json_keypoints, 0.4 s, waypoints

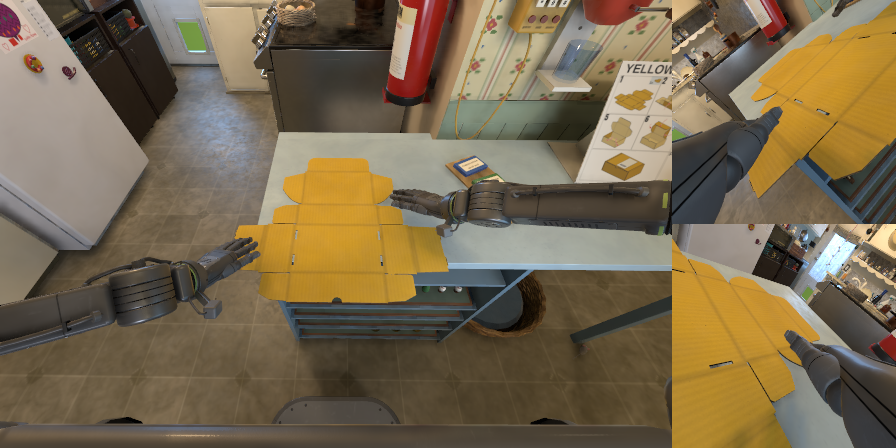R 535 -181 830, 2 17 -99, 87 48 10, 25, tips 48 87 62, 22 119 84, 4 129 85, -15 122 82, -34 105 70. L 384 200 834, 3 -13 -99, -97 23 -6, 24, tips 47 -87 62, 22 -119 84, 3 -129 85, -15 -122 82, -34 -103 72. Base. Head 0 52. Camera 147 1 1343, 60 0 -80, 0 -100 0
{"right": {"points": [532.2, -201.3, 948.0, 515.6, -191.8, 827.4, 554.5, -170.2, 832.1], "thumb": [48.2, 86.7, 62.3], "index": [22.0, 118.9, 83.6], "middle": [3.7, 129.1, 85.3], "ring": [-14.7, 121.6, 82.0], "little": [-34.0, 104.6, 70.0]}, "left": {"points": [380.5, 216.0, 952.6, 362.6, 205.3, 832.4, 405.3, 195.2, 834.9], "thumb": [47.0, -87.3, 62.4], "index": [22.0, -118.9, 83.6], "middle": [3.4, -128.8, 85.5], "ring": [-14.8, -121.8, 81.8], "little": [-33.6, -102.8, 72.4]}, "base": [0.0, 0.0, 0.000], "head": [0.002, 0.909]}

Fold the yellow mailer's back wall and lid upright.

{"right": {"points": [586.0, -265.7, 922.2, 590.3, -248.7, 801.5, 618.7, -218.8, 814.5], "thumb": [44.8, 87.6, 62.5], "index": [22.3, 121.2, 80.3], "ring": [-14.5, 121.1, 82.4], "little": [-34.0, 103.4, 71.3]}, "left": {"points": [344.6, 155.8, 929.1, 338.8, 147.1, 807.6, 375.0, 123.0, 815.6], "thumb": [47.0, -86.8, 62.4], "index": [22.3, -121.2, 80.3], "middle": [4.1, -128.6, 85.2], "ring": [-15.3, -121.3, 81.6], "little": [-33.8, -103.5, 72.0]}, "base": [-0.1, 0.0, 0.000]}
